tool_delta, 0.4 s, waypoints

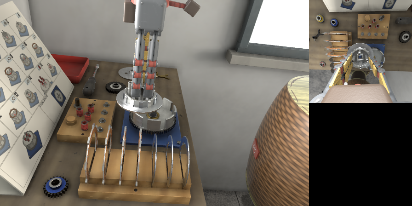R 1 253 471, 0 100 -1, -8 1 100, 55. Base. Camera 1256, 6 55 84, 99 -12 0

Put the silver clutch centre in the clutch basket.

R458562543499500506490 B500500500
